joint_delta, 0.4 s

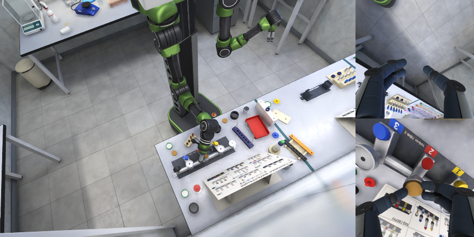R joints 14 6 104 -34 -79 -125, 532 -392 93, 12 -5 -99, -35 93 -8, 23, tips 0 -21 130, 12 19 130, -12 19 131. L joints 51 -4 135 -40 -99 -125, 252 552 207, 9 18 -98, -51 86 11, 34, tips 0 26 145, 12 -25 146, -12 -25 146. Torso joints 658. Base. Camera 771 -664 1218, -42 25 -87, 66 75 -10

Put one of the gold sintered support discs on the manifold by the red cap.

R500500501501499499515t500490500i500509500m500509500 L500500500500500500499t500500500i500499500m500500500 B500500500
